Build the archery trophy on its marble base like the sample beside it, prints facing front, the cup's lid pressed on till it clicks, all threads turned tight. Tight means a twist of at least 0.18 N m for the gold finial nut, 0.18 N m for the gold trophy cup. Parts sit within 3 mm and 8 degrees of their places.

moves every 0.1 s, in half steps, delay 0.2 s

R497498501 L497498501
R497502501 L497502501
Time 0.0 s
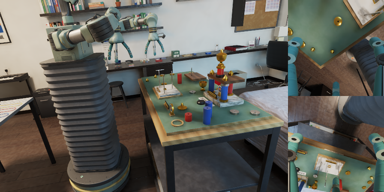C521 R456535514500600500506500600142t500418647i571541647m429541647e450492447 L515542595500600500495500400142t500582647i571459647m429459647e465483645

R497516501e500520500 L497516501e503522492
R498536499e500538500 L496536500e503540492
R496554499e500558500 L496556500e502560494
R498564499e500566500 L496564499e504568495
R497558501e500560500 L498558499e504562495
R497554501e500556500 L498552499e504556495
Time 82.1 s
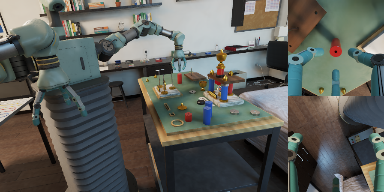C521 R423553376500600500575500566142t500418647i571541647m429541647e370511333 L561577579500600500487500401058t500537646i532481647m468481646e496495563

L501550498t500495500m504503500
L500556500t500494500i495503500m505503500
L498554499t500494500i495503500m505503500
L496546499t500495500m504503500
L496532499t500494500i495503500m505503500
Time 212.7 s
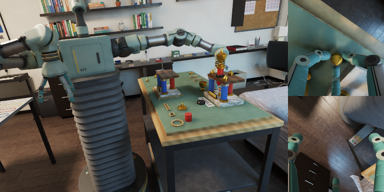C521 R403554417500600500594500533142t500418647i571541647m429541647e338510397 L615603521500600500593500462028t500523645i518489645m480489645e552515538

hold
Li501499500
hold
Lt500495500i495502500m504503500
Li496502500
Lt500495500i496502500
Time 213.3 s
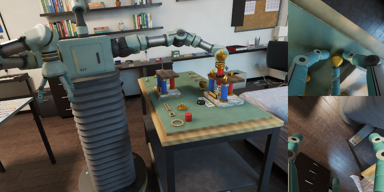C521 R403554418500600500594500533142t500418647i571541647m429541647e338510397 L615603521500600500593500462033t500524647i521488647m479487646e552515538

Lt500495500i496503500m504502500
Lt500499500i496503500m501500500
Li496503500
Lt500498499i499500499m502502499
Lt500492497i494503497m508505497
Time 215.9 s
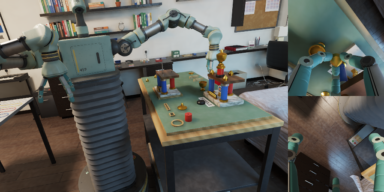C521 R403554418500600500594500533142t500418647i571541647m429541647e338510397 L601573524501600499600499498020t500518646i514491646m483490647e540478547

L394472523500420500500
L394472523500420500500
L394472523499422502500
L396472523499422502500
L396472523499422502500
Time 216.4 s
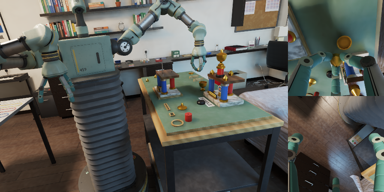C521 R403554418500600500594500533142t500418647i571541647m429541647e338510397 L579567529501600500585499553020t500518646i514491646m483490647e527460548

L403474522500426500500
L410478518500434500500
L417480516499440502500e447472534
L419480517499442502500e444500601
L421480518499440502500e437532658
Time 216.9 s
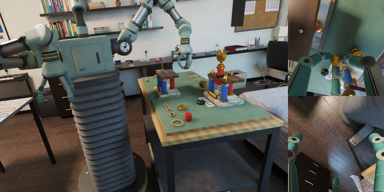C521 R403554418500600500594500533142t500418647i571541647m429541647e338510397 L559562533501600500547499588020t500518646i514491646m483490647e514448545

L421482522500440500500t500488495m515512491e438556669
L424484521500440500500e443576660
L437498515501450498500e464574621
L459516508501466498500e489554571
L480524503
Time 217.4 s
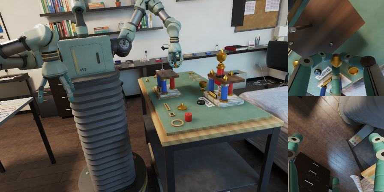C521 R403553418500600500594500533142t500418647i571541647m429541647e338510397 L542559537500600499506501600020t500518647i514492646m483490646e501458578

L491518501
L496506500499498502500
hold
hold
Li488508493m516509491
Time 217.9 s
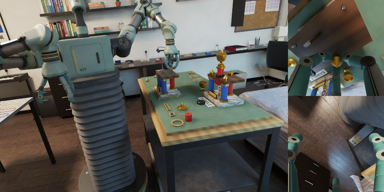C521 R404554417500600500594500533142t500418647i571541647m429541647e338510397 L539563537500600500495500600020t500518647i514491646m483491646e502462582

hold
hold
L502498501
hold
hold
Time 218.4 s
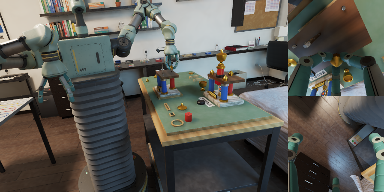C521 R403554418500600500594500533142t500418647i571541647m429541647e338510397 L538563537500600500495500600020t500518647i514492646m483490646e502462582

L497498501
L497498501
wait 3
L496500500
L494502500t499487494i488508494m515511492
L492504497
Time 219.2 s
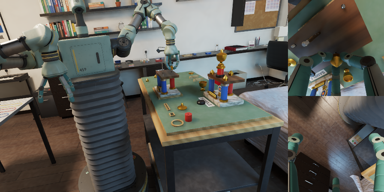C521 R403554418500600500594500533142t500418647i571541647m429541647e338510397 L539563537500600500495500600020t500518647i514492646m483490646e502463582

L494506498
L496506499
L496508500
L497508501
L497508501
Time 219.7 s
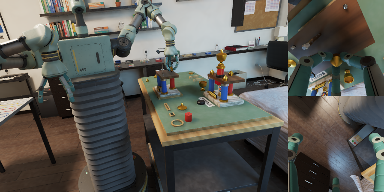C521 R403554418500600500594500533142t500418647i571541647m429541647e338510397 L538565537500600500495500600020t500518647i514492646m483490646e504463581

L497508501
L497508501
hold
hold
hold
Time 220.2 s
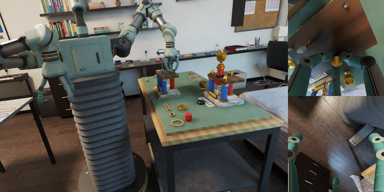C521 R403554418500600500594500533142t500418647i571541647m429541647e338510397 L538567537500600500495500600020t500518647i514492646m483490647e505464581

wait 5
L496496500500502500500t499486493m516511490
L495498502500526500500t499482491i483511490m521513487
L495498502500562500500t499482491i483511489m522514486
L497498503500592500500t499482491
L497498503500608500500t499482491
L497498503500612500500
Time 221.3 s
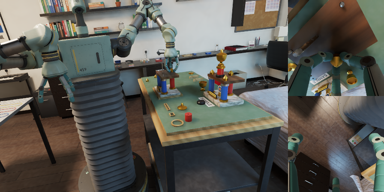C521 R403554418500600500594500533142t500418647i571541647m429541647e338510397 L538567537500600500514500599020t500518647i514492646m483491646e505464581

L497498503501614498500
L497500503501614498500
L499498504500614500500
L499498504500612500500
L499498502500612500500
